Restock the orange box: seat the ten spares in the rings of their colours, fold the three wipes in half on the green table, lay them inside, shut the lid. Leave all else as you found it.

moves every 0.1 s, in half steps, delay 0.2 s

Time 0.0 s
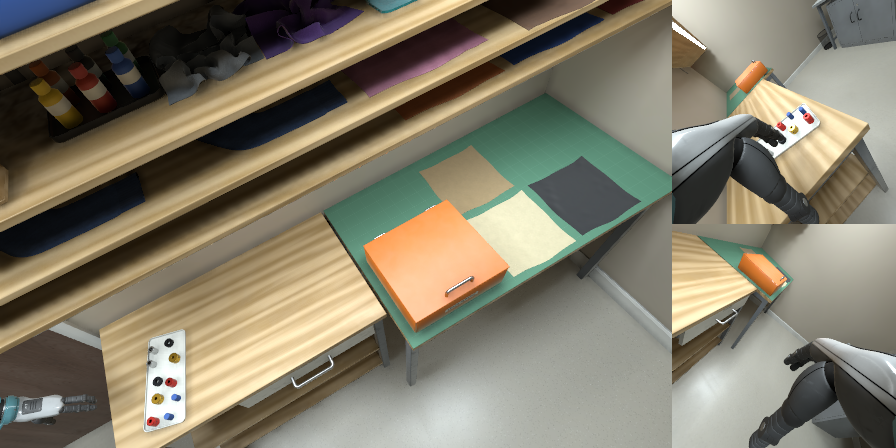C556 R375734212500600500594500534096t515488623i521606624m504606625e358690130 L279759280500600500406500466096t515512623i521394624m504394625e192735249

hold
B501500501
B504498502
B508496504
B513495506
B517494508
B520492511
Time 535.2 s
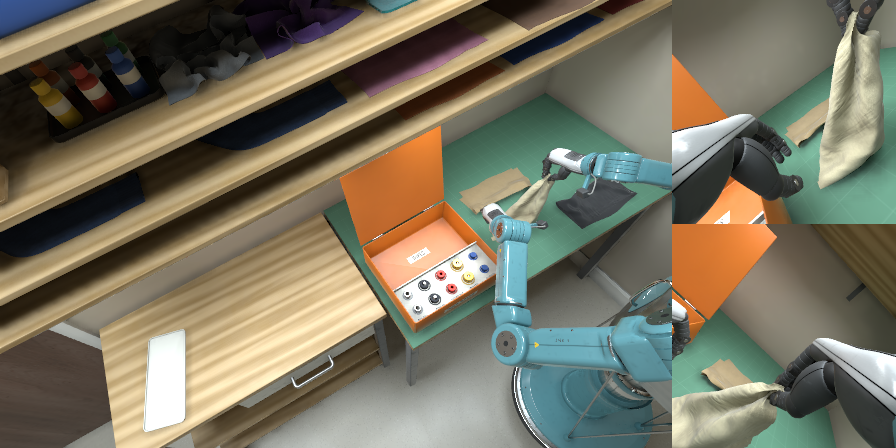C556 R626733431486596525452472583000t514535624i521546624m506547625e712723403 L590762407522596517533509406031t515476625i521430625m504430625e575732305

R499436484508500506500 L496474471513502486500
R504438487508500506500 L499476475512502484500
R509438487511500505500 L502480479513502482500
R511438487513500506500e492478516 L501484480513504482500
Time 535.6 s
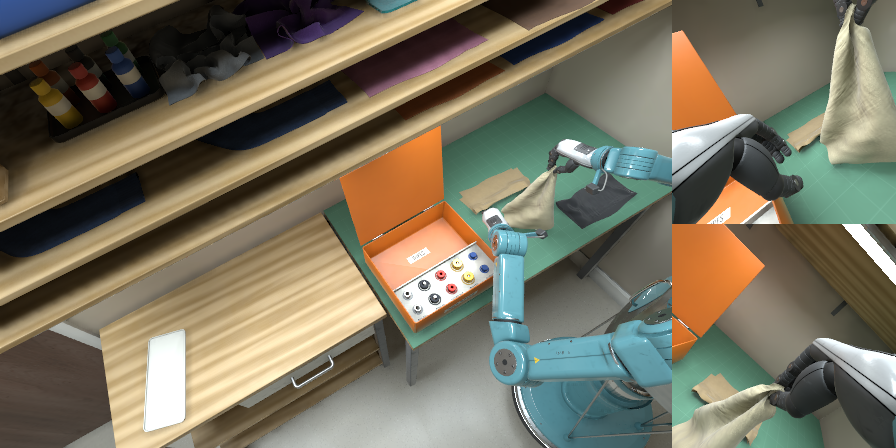C556 R626719428482594531454465581000t514535624i521546624m506547625e708720405 L590757402532591526533515407031t515476625i521430625m504430625e572731295

R512438488511500505500 L502488483512504484500
R514444489509500504500 L503490486510504485500
R513454491509500504500 L501492489509502487500
R510466494507500504500 L502494492507502490500
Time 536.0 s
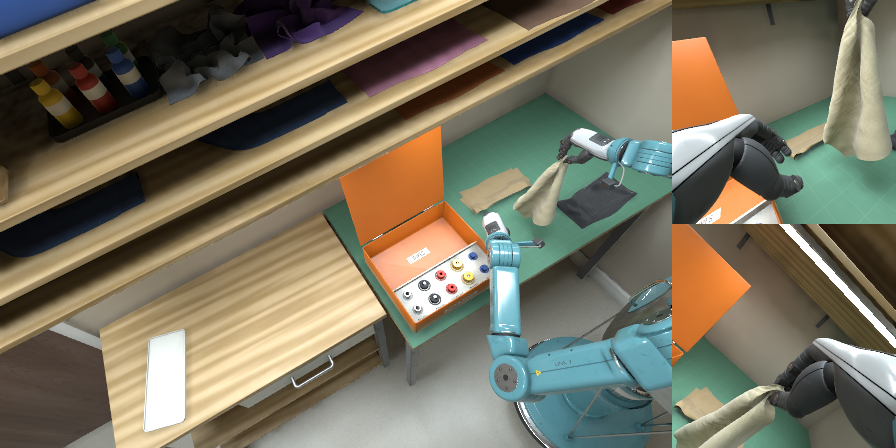C556 R628707426479590538455457578000t514535624i521546624m506547625e706716408 L590754398543584533533519408031t515476625i521430625m504430625e570729288

R508476497 L501496494505502494500
R504488497502500501500
R501496498
hold
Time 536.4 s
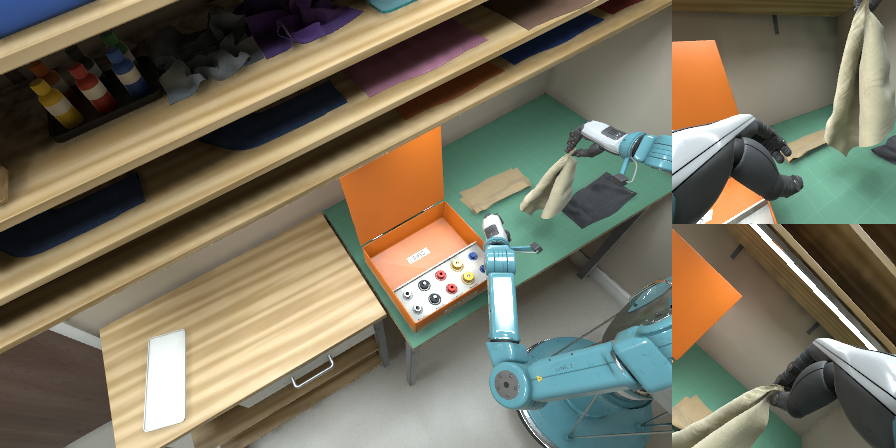C556 R630701425477588541456453577000t514535624i521546624m506547625e706714409 L591753397548580535533521408031t515476625i521430625m504430625e569729286

hold
hold
hold
hold
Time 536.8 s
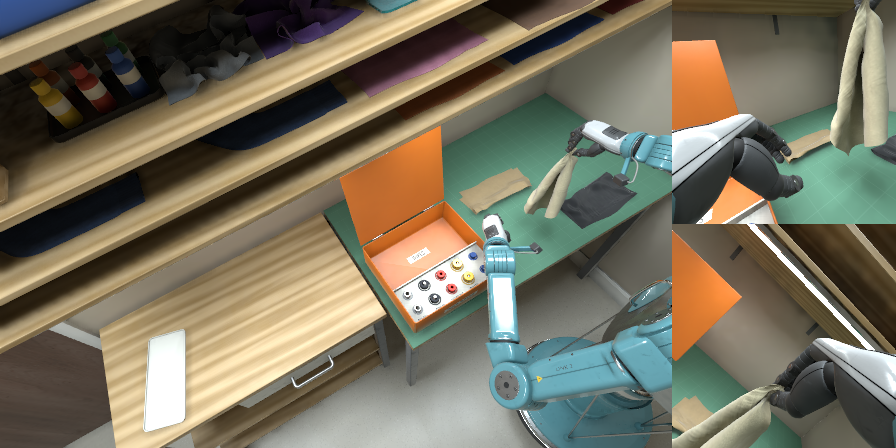C556 R630701425477588541456453576000t514535624i521546624m506547625e706714409 L591753397548580535533521408031t515476625i521430625m504430625e569729286

hold
R498500499
hold
hold
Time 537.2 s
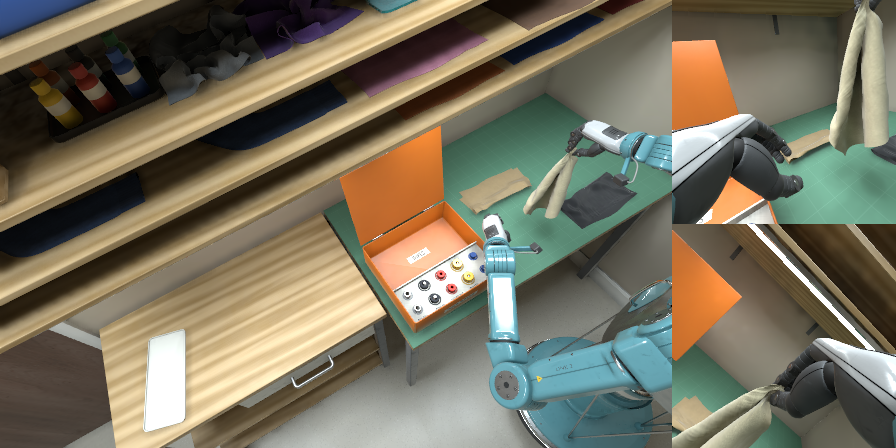C556 R630701425477588541456453576000t514535624i521546624m506547625e705714409 L591753397548580535533521408031t515476625i521430625m504430625e569729286

hold
hold
hold
hold
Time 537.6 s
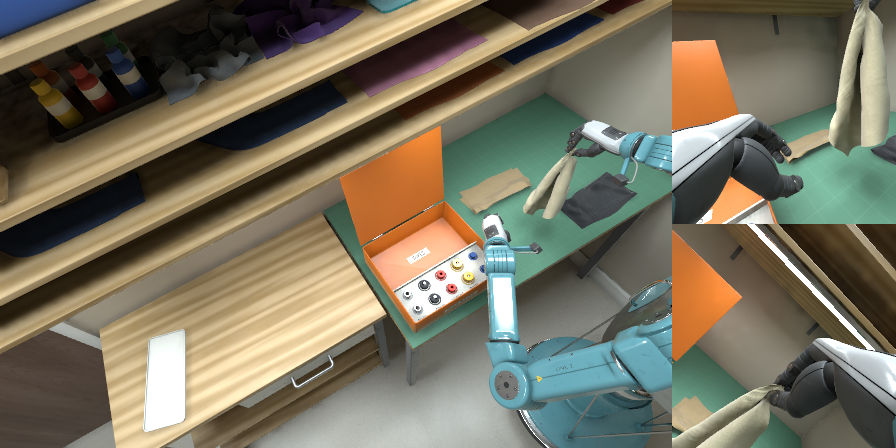C556 R629701425477588541456453576000t514535624i521546624m506547625e705714409 L591753397548580535533521408031t515476625i521430625m504430625e569729286

hold
hold
hold
hold
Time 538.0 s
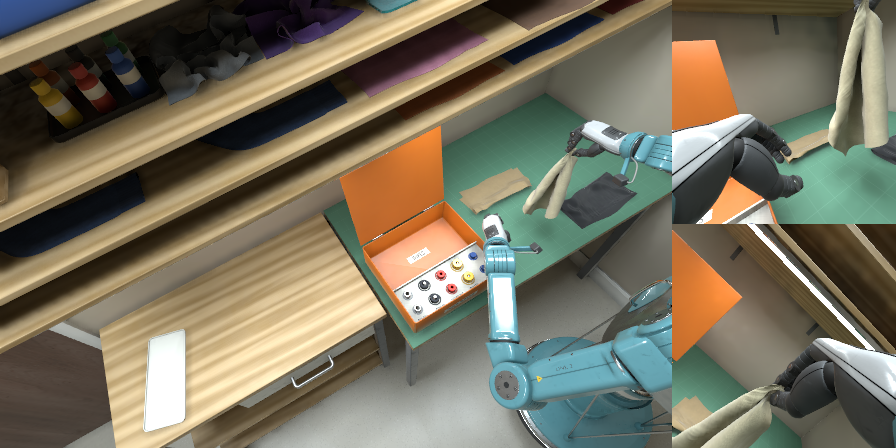C556 R629701425477588541456453576000t514535624i521546624m506547625e705714409 L591753397548580535533521408031t515476625i521430625m504430625e569729286

hold
hold
hold
hold
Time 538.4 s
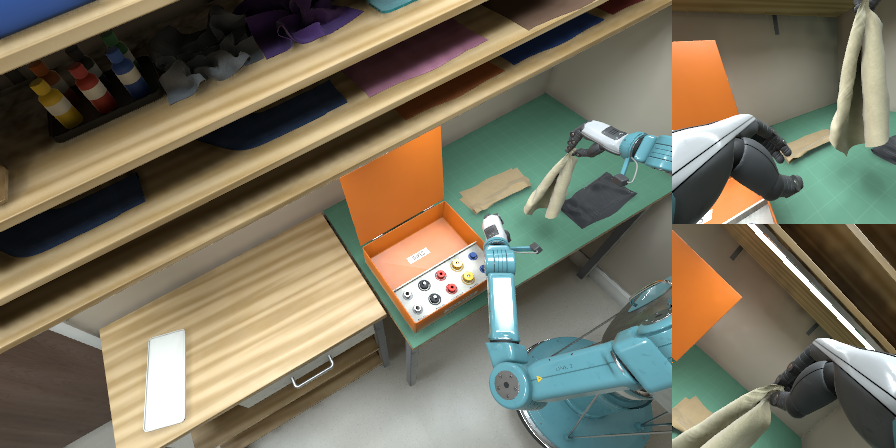C556 R629701425477588541456453576000t514535624i521546624m506547625e705714409 L591753397548580535533521408031t515476625i521430625m504430625e569729286

hold
hold
hold
hold
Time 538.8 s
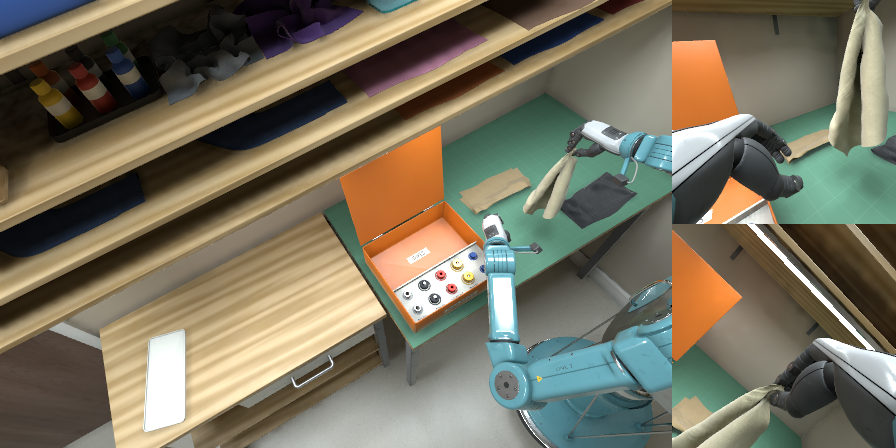C556 R629701425477588541456453576000t514535624i521546624m506547625e705714409 L591753397548580535533521408031t515476625i521430625m504430625e569729286

hold
hold
hold
hold
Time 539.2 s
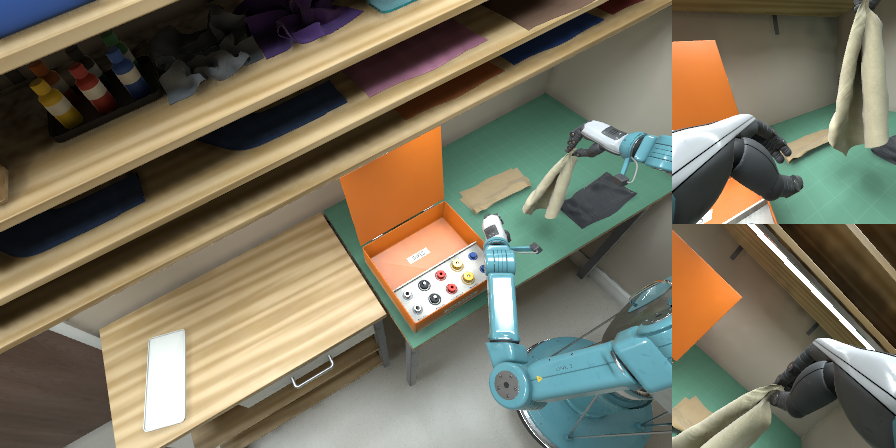C556 R629701425477588541456453576000t514535624i521546624m506547625e705714409 L591753397548580535533521408031t515476625i521430625m504430625e569729286

hold
hold
hold
hold
hold
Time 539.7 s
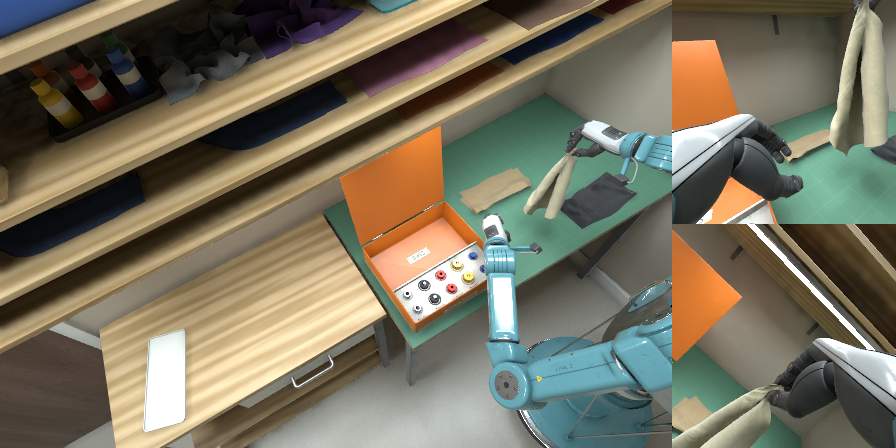C556 R629701425477588541456453576000t514535624i521546624m506547625e705714409 L591753397548580535533521408031t515476625i521430625m504430625e569729286

hold
hold
hold
R500500500498494499500
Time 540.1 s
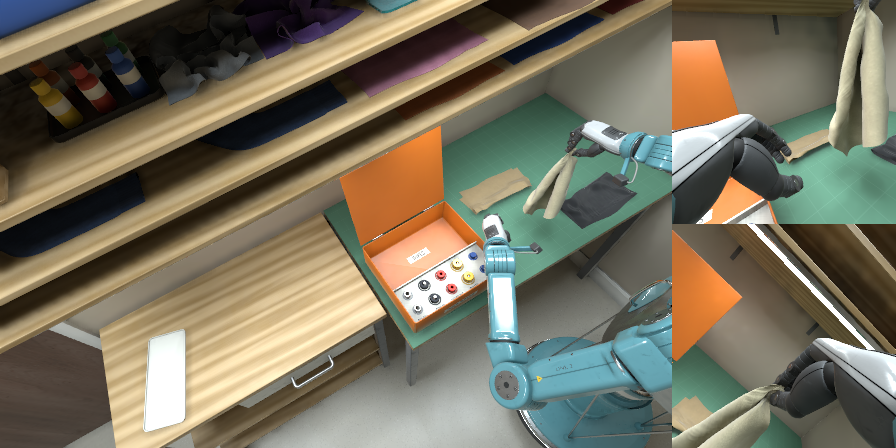C556 R629701425477588541456453576000t514535624i521546624m506547625e705714409 L591753397548580535533521408031t515476625i521430625m504430625e569729286

R501500503498488499500
R503500504496482498500
R503500504495478496500
R502500501495474496500
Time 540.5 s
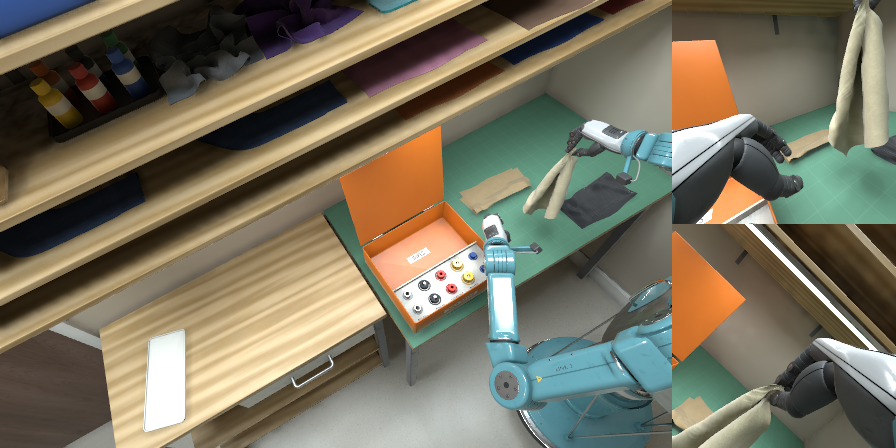C556 R630701425475589538450454573000t514535624i521546624m506547625e708714409 L591753397548580535533521408031t515476625i521430625m504430625e569729286

R502500501495472496500
R501498503495474496500
R501498503495474496500e528490511
R501500503495474496500
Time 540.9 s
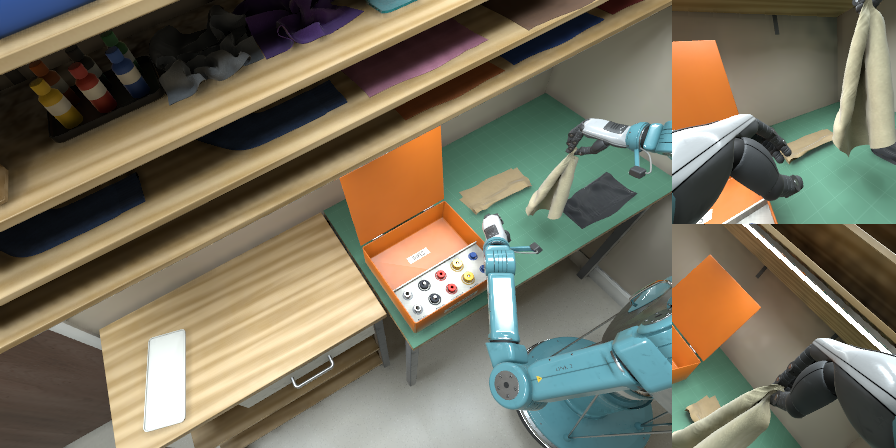C556 R630701425472591531437458565000t514535624i521546624m506547625e712714411 L591753397548580535533521408031t515476625i521430625m504430625e569729286

R501500503495474496500
R501500503495474497500
R501498503495474497500
R501500503495474496500
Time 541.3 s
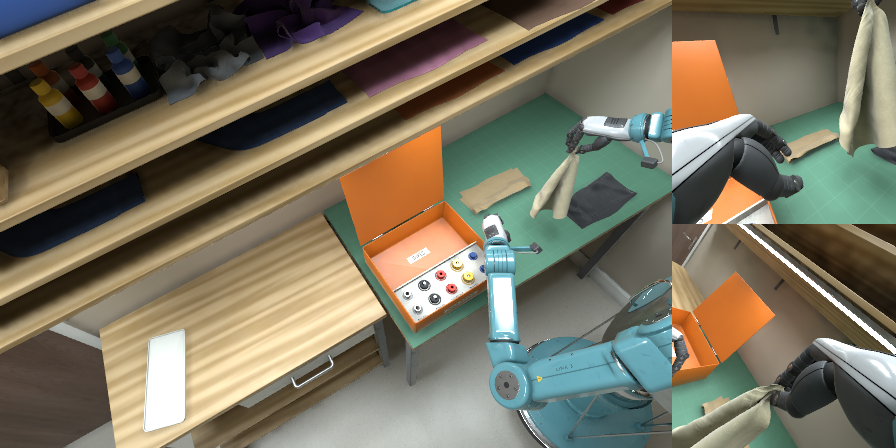C556 R630701425470593521423463552000t513535624i521546624m506547625e718712413 L591753397548580535533521408031t515476625i521430625m504430625e569729286

R499498502497474496500
R499500502498474495500
R499500502499474493500
R499500502499474493500
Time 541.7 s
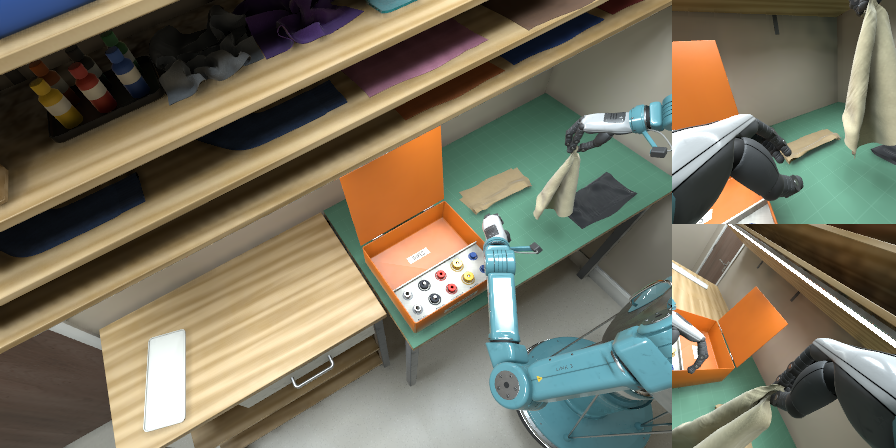C556 R630701425469594513413467537000t513535624i521546624m506547625e721710414 L591753397548580535533521408031t515476625i521430625m504430625e569729286

R499500502498474495500
R499500502498474495500
R499500502499474493500
R499498502499472493500
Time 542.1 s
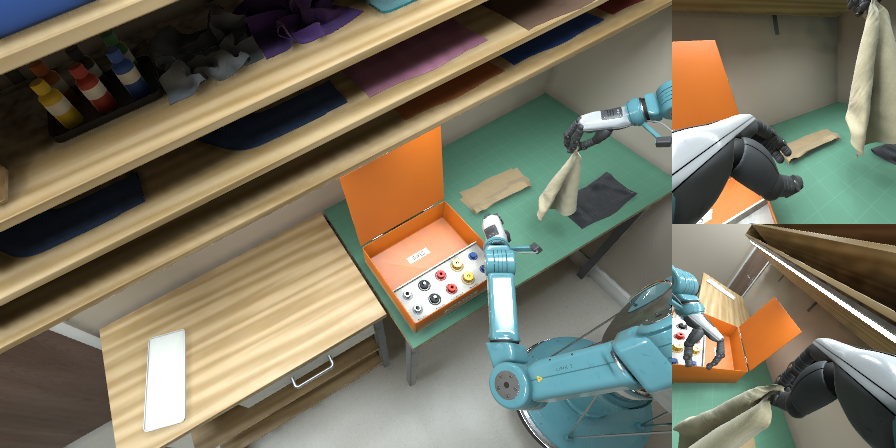C556 R630701425472596507406471520000t513535624i521546624m506547625e722707416 L591753397548580535533521408031t515476625i521430625m504430625e569729286

R500500500499472493500
R499500502501474494500i498486493
R499500502501474494500
R499500502499474493500
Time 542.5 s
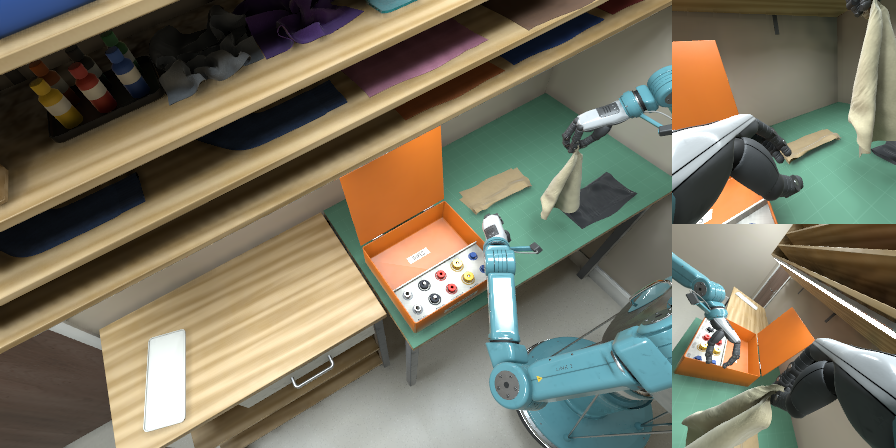C556 R630701425475597502403475503000t513535624i521546624m506547625e721705417 L591753397548580535533521408031t515476625i521430625m504430625e569729286

R499500502499476493500
R500500500499478493500
R498500499500480496500
R498500499500486496500
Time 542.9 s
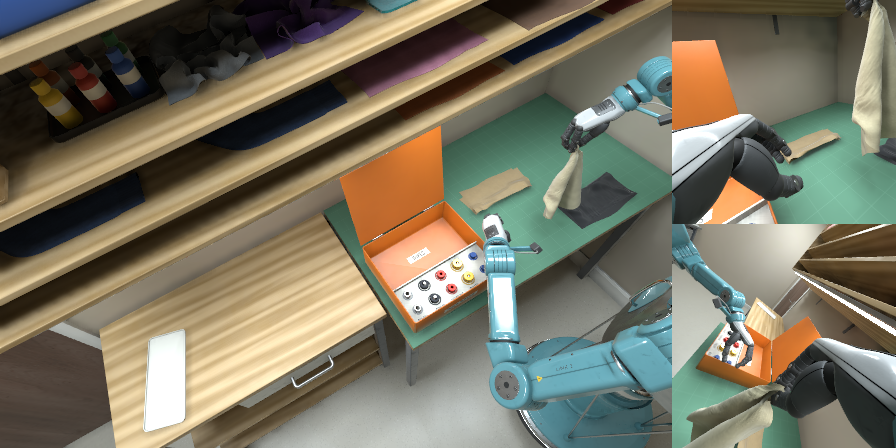C556 R630701425481598497403481483000t513535624i521546624m506547626e717701418 L591753397548580535533521408031t515476625i521430625m504430625e569729286

R499500502499490497500
hold
R500500500500498500500
hold
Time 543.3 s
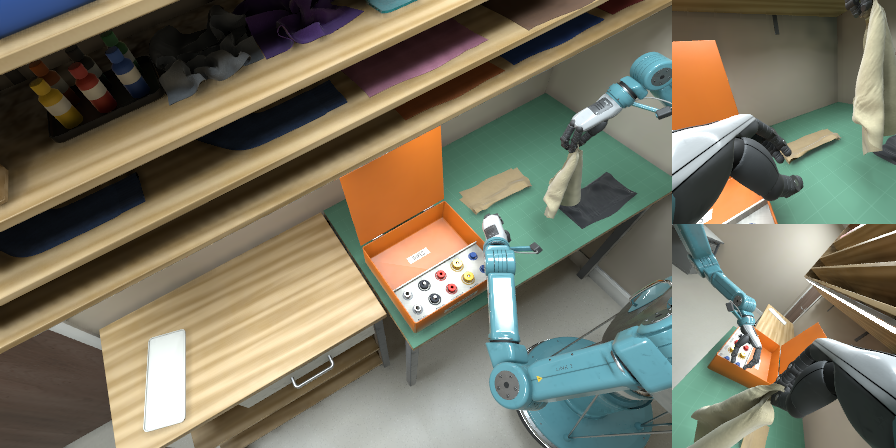C556 R630701425483598495405482476000t513535624i521546624m506547626e715699419 L591753397548580535533521408031t515476625i521430625m504430625e569729286

hold
hold
hold
hold
hold
